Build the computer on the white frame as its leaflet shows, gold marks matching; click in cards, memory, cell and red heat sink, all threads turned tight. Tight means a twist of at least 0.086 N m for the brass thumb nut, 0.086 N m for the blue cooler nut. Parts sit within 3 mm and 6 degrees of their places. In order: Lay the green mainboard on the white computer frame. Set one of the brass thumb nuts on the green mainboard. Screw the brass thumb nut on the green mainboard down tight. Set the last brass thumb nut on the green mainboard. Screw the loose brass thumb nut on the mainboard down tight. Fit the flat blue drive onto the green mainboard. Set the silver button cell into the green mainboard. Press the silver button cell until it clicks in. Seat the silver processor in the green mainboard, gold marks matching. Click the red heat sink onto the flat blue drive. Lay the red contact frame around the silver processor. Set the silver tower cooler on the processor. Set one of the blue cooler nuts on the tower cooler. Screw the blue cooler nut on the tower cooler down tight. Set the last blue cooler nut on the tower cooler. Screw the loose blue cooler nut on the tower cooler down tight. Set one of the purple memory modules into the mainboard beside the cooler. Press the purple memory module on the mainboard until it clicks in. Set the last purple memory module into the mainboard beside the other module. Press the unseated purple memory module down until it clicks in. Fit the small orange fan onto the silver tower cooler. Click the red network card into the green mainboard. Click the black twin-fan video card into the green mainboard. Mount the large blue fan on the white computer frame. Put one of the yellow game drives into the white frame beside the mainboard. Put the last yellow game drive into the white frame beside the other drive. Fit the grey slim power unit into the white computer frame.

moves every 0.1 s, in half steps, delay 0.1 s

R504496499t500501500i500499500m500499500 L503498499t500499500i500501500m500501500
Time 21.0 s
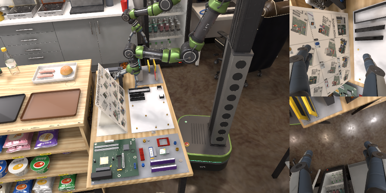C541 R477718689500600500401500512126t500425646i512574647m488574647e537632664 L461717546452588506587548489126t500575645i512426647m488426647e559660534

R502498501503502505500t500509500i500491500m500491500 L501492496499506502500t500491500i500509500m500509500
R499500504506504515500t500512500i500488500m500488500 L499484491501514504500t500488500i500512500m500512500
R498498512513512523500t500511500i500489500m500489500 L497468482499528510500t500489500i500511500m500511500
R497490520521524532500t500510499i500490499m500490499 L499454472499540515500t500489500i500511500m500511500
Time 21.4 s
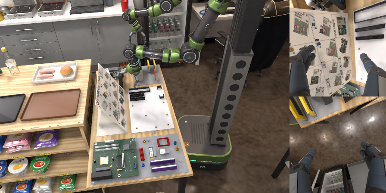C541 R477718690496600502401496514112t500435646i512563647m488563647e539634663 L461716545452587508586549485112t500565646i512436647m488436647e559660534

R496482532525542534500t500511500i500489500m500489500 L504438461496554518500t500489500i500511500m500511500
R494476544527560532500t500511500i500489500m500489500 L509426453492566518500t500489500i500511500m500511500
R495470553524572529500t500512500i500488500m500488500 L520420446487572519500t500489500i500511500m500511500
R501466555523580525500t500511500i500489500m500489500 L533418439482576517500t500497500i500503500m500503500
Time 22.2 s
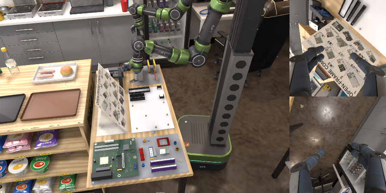C541 R476709705482590539440458568060t500462645i512539647m488539647e555649661 L469692528454582533541553426069t500543646i512457647m488457647e569663528

R557442519506586521500t500494500i500503500m500503500 L587436423467564497500
R565440509502586520500 L588442424466560495500t500507500i500495500m500495500
R570438498498586518500t500490501 L590446427465554491500
R578438488496586520500 L590448427466550489500
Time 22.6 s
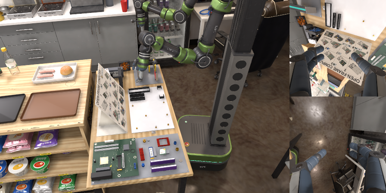C541 R486699708493587548485451586062t500460645i512539646m488539646e563654660 L483681516467589532511537408070t500544645i512457647m488457647e575664527

R584436475491586520500 L593448430466546487500
R588436464488584523500 L595450430465544484500
R590434452484584524500 L597450431466540482500
R592434440480582523500 L599450432466538480500
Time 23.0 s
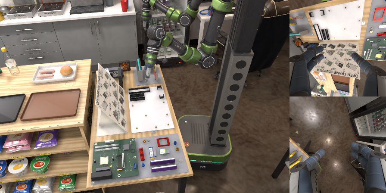C541 R500688704504590544534457584065t500458645i512540646m488540646e573659656 L499673504481596520487518403072t500545645i512456647m488456647e580665527

R591432429475580523500 L592452438469534479500
R589430422472576522500 L585458446473530480500
R587430415470572522500 L568466459478522482500
R583430409468566521500 L552474471484516486500
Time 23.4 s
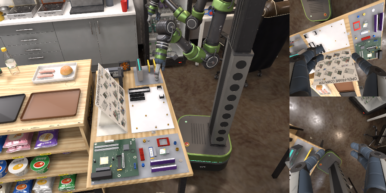C541 R515677692508596527573476564065t500458645i512540646m488540646e585663651 L514665493495600506470504405072t500545645i512456647m488456647e584666527

R575434413466558518500 L534482482
R564440420469550517500
R551450435475538513500 L508496496498502499500
R537464451480528508500
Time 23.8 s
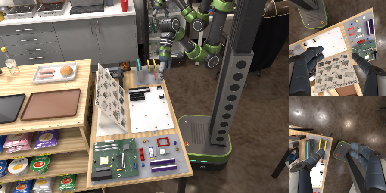C541 R527666678503600508592495539065t500458645i512540646m488540646e596665645 L520662490500600500465500406072t500545645i512456647m488456647e585666527

R523476470486516504500
R511488485493508502500
hold
hold
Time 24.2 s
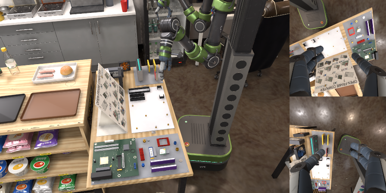C541 R530662672500600500596500530065t500458645i512540646m488540646e599666643 L520662490500600500464500407072t500545645i512456647m488456647e586666527

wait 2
R504500499
R506498500 L505498497
hold
L504498499
hold
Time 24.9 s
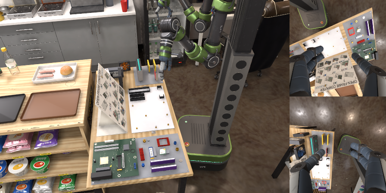C541 R531662672500600500596500529065t500458645i512540646m488540646e600666643 L520662490500600500464500407072t500545645i512456647m488456647e586666527

hold
B501501501
B506507507
L503500499 B515518518
B524530530
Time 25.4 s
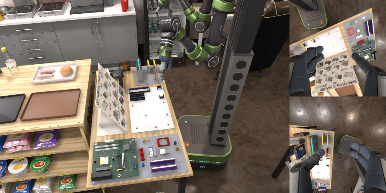C541 R530662671500600500595500530065t500458645i512540646m488540646e598666642 L520662489499600500465500406072t500545645i512456647m488456647e585666526

B531539538
B535545543
L493506491501500498500 B536547545
B533543543
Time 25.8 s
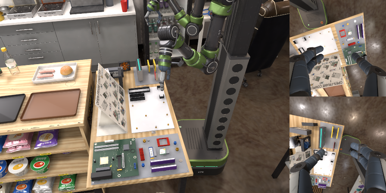C541 R506662647500600500592500540065t500458645i512540646m488540646e578666625 L517662464499600500475500403072t500545645i512456647m488456647e577666509

B527536536
B520526526
L513490514 B511514514
hold
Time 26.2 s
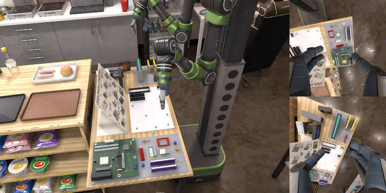C541 R485662618500600501587499550065t500458645i512540646m488540646e560666606 L516663438500600501486501401072t500545645i512456647m488456647e572666491

hold
hold
hold
R496500491500500500500
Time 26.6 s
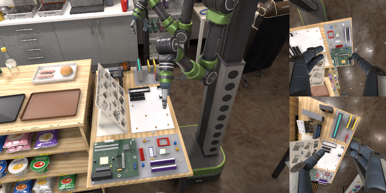C541 R486662619500600500586500550065t500458645i512540646m488540646e559666605 L517662439500600500486500401072t500545645i512456647m488456647e572666489

hold
hold
hold
hold
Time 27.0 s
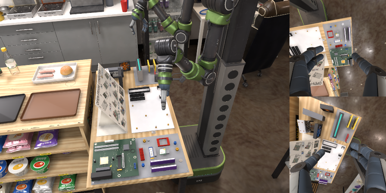C541 R484662617500600500586500550065t500458645i512540646m488540646e559666605 L516663437500600500487500401072t500545645i512456647m488456647e571666489

hold
hold
hold
hold
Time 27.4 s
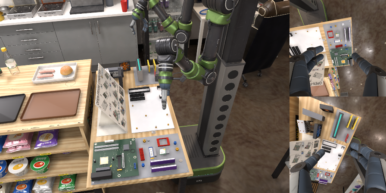C541 R485662618500600500586500550065t500458645i512540646m488540646e559666605 L517662438500600500487500401072t500545645i512456647m488456647e572666489

R503502499 L503502499
R503508499e500510500 L503508499e500510500
R503520502e500522500 L504520500e500522500
R503534502e497536501 L503532502e498536499
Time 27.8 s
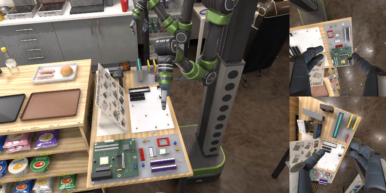C541 R485663618500600500586500550065t500458645i512540646m488540646e559666605 L516663438500600500487500401072t500545645i512456647m488456647e572666489

R502546501e500546500 L502546501e500546500
R502556501e504552498 L502558501e503552502
R503564499e509554496 L503566499e509554505
R503562499e507554497 L503562499e505554503
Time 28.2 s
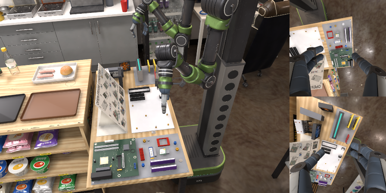C541 R485670618500600500586500550065t500458645i512540646m488540646e559673605 L516670438500600500487500401072t500545645i512456647m488456647e572673490

R503556499e503554499 L503556499e502554501
R502552501e499554502 L502552501e498554499
R502552501e499554502 L502552501e498554499
R502554501e500554500 L502554501e500554500
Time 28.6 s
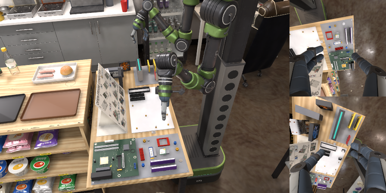C541 R485680618500600500586500550065t500458645i512540646m488540646e560682604 L517680438500600500487500401072t500545645i512456647m488456647e573682490

R502552501e499554502 L502552501e498554499
R503552499e500554500 L502552501e498554499
R503552499e500554500 L502552501e500554500
R503550499e497554501 L503550499e498554499
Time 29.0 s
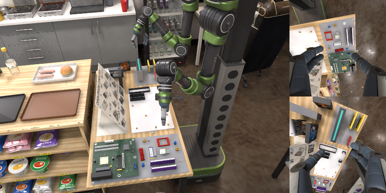C541 R485689618500600500586500550065t500458645i512540646m488540646e560691604 L516689438500600500487500401072t500545645i512456647m488456647e573691490

R502552501e497554501 L503550499e498554499
R502550501e497554501 L503550499e498554499
R502554501e500554500 L502554501e500554500
R502554501e500554500 L502554501e500554500
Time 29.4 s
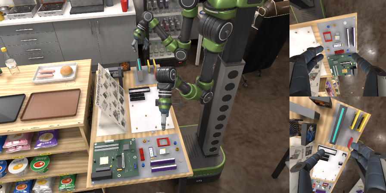C541 R485698618500600500586500550065t500458645i512540646m488540646e560700604 L516698438500600500487500401072t500545645i512456647m488456647e573700490

R502552501e500554500 L502552501e500554500
R503550499e499552502 L502550501e498552499
R503550499e500552500 L503550499e498552499
R503548499e497552501 L503548499e497552498
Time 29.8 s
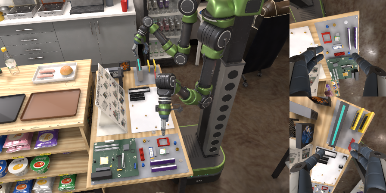C541 R485707618500600500586500550065t500458645i512540646m488540646e560709604 L516707438500600500487500401072t500545645i512456647m488456647e573709490

R502540501e488552504 L503540499e490552494
R502526501e488540504 L502526501e490540494
hold
L502504501
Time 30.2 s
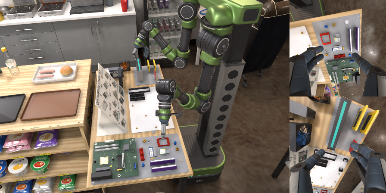C541 R485714618500600500586500550065t500458645i512540646m488540646e559717605 L516714438500600500487500401072t500545645i512456647m488456647e572717489

hold
hold
hold
hold
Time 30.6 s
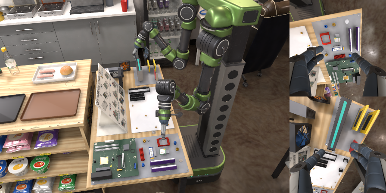C541 R485715618500600500586500550065t500458645i512540646m488540646e559718605 L516715438500600500487500401072t500545645i512456647m488456647e571718489

L489504495
L474510489500498500500
L453516478500496500500
L433522468500492500500
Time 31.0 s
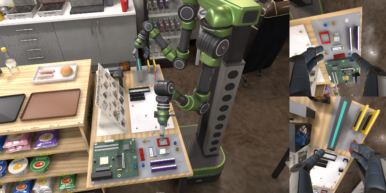C541 R485715618500600500586500550065t500458645i512540646m488540646e559718605 L514716437500600500487500401072t500545645i512456647m488456647e570718489

L414528461500492500500
L400532457499490502500
L393534456499490502500
L391536452499490502500
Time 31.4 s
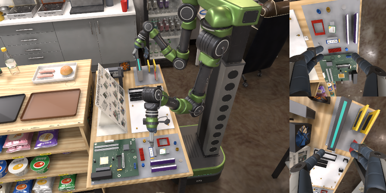C541 R485715618500600500586500550065t500458645i512540646m488540646e559718605 L499721430501600500492500400072t500545645i512456647m488456647e561717483

L391536452499490502500
L391536452499490502500
L390534454499490502500
L390534454499490502500
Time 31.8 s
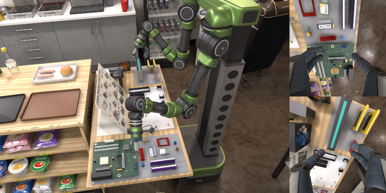C541 R485715618500600500586500550065t500458645i512540646m488540646e559718605 L481727422501600500498500400072t500545645i512456647m488456647e549713477

L390534454499490502500
L391536452499490502500
L391536452499490502500
L393534453499490502500
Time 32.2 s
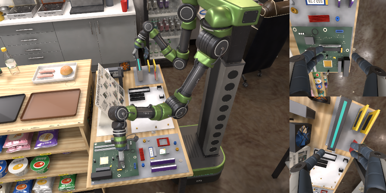C541 R485715618500600500586500550065t500458645i512540646m488540646e559718605 L462733414501600500504500400072t500545645i512456647m488456647e535706470

L401534458499490502500
R502500501 L416532465499492502500
L439532474499492502500
L459530482
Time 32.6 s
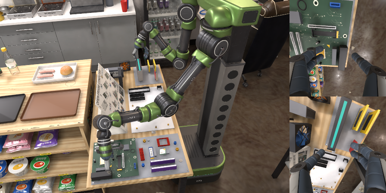C541 R485715618500600500586500550065t500458645i512540646m488540646e559718605 L446739406501600500509500400072t500545645i512456647m488456647e521695464

L479524489
L489516495
hold
L500502500
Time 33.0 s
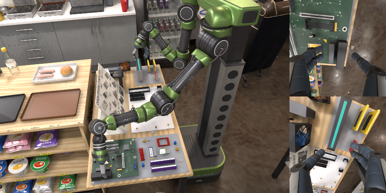C541 R485715618500600500586500550065t500458645i512540646m488540646e559718605 L441744404501600500511500401072t500545645i512456647m488456647e516689462

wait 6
L501496503
hold
hold
hold
L502508501
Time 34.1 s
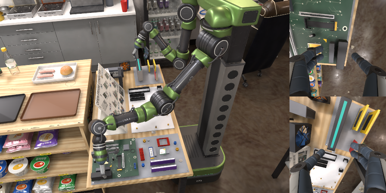C541 R485715618500600500586500550065t500458645i512540646m488540646e559718605 L441744405501600500511500401072t500545645i512456647m488456647e516689462

L502520501501498503500
L502534501
L503540502
L503540502
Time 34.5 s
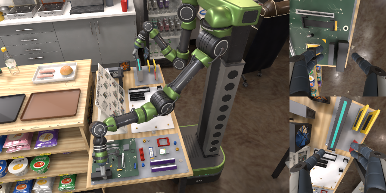C541 R485715618500600500586500550065t500458645i512540646m488540646e559718605 L441748405500600500512500401072t500545645i512456647m488456647e516689462

L502534501
L502524501
L502516501
hold
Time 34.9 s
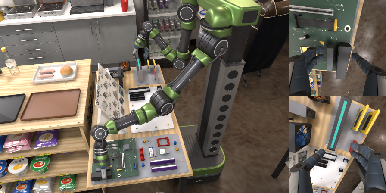C541 R485715618500600500586500550065t500458645i512540646m488540646e559718605 L441753405500600500512500401072t500545645i512456647m488456647e516689461

hold
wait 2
Lt500491500i500508500m500508500
Lt500488500i500512500m500512500
Lt500488500i500512500m500512500
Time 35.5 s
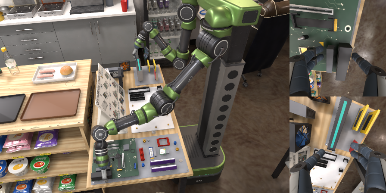C541 R485715618500600500586500550065t500458645i512540646m488540646e559718605 L441754405499600500512500401069t500543645i512457647m488457647e516689461

Lt500499500i500501500m500501500
Lt500491498i500505499m500505499
Lt500477493i500516496m500517496
Lt500464486i500528492m500528492
Lt500465486i500528492m500528492
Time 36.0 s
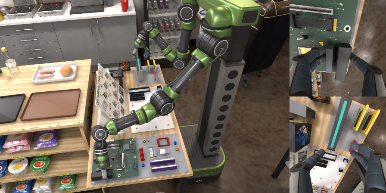C541 R485715618500600500586500550065t500458645i512540646m488540646e559718605 L441754405499600500512500401050t500533645i512466646m488466646e516689461

Lt500464485i500531490m500531490
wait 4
L502494501
hold
hold
L502486501
L502476501
L501462503
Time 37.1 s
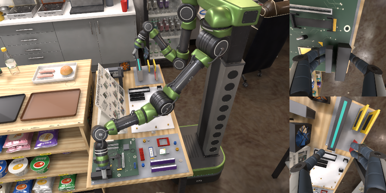C541 R485715617500600500586500550065t500458645i512540646m488540646e559718605 L441754404499600500512501401049t500532644i512466646m488466646e516689461

L502454504
L502458504
L503464502
L502476501
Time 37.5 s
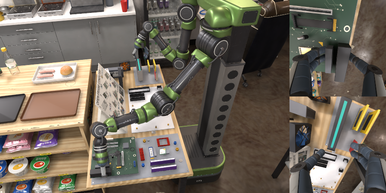C541 R485715617500600500586500550065t500458645i512540646m488540646e559718605 L441748405499600499512499401048t500531644i512466646m488466646e517690462

hold
hold
hold
hold
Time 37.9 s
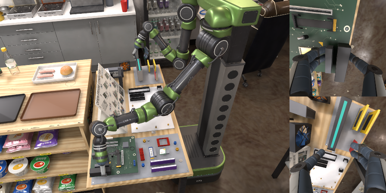C541 R485715617500600500586500550065t500458645i512540646m488540646e559718605 L441746404499600499512499401048t500531644i512466646m488466646e516690462

L503494502503500499500
R503498502 L503490502
R503490502e497490501 L503484502e497486498
R503478502e497478501 L502472501e497474498
R502464501e497464501 L502460501e497460498
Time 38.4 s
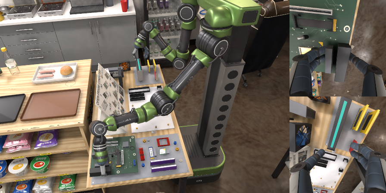C541 R485714617500600500586500550065t500458645i512540646m488540646e559718605 L441745405499600500512500401048t500531644i512466646m488466646e516689462

R503452502e496454502 L503446502e497450498
R503440502e491448504 L503434502e497444498
R503436502e488446504 L503430502e497442498
R501440503e491446504 L501434503e497442498
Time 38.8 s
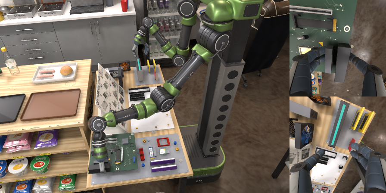C541 R485706617500600500586500550065t500458645i512540646m488540646e558712605 L441737404499600500512500401048t500531644i512466646m488466646e517683462

R501444503e494448501 L501440503e495442497
R502450501e500448500 L501444503e497442498
R502448501e500448500 L503444502e497444498
R503446502e497446501 L503440502e497442498
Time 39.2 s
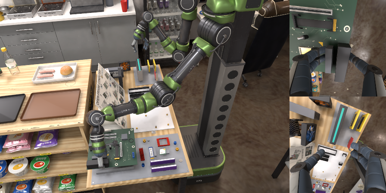C541 R485696617500600500586500550065t500458645i512540646m488540646e558703605 L441728405499600500512500401048t500531644i512466646m488466646e516674462

R503446502e497446501 L503442502e497442498
R503446502e497446501 L502440501e495442497
R503448502e497448501 L502444501t500465487i500532490m500532490e495442497
R502450501e500448500 L502444501e497444498
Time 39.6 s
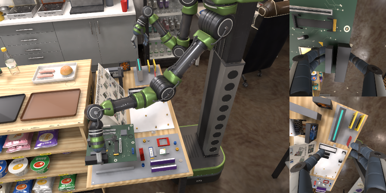C541 R485687617500600500586500550065t500458645i512540646m488540646e558694605 L441719405499600500512500401048t500531644i512466646m488466646e516665462

R501450503e497448501 L503444502e497444498
R503448502e497448501 L503442502e497444498
R503450502e500448500 L503444502e497444498
R503448502e497448501 L503442502e497442498
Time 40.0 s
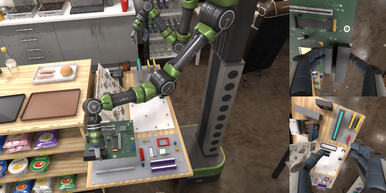C541 R485679617500600500586500550065t500458645i512540646m488540646e558685605 L441710405499600500512500401048t500531644i512466647m488466646e516657462

R503450502e500448500 L503444502e497442498
R502448504e497448501 L502442501e495442497
R502448504e497448501 L502444501e495442497
R502448504e497448501 L502444501e495442497
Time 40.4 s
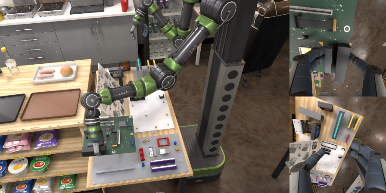C541 R485670617500600500586500550065t500458645i512540646m488540646e558677605 L441702404499600500512500401048t500531644i512466647m488466646e517648462

R503454502e503448499 L503448502e497444498
R503464502e509450496 L502456504e497446498
R503476502e509464496 L502470504e497460498
hold
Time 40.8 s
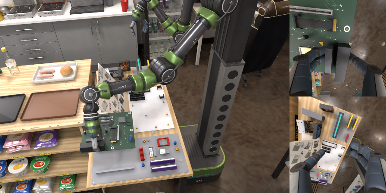C541 R485663618500600500586500550065t500458645i512540646m488540646e558668605 L441694404499600500512500401048t500531644i512466647m488466646e516640462

L503490502
hold
hold
L516498505
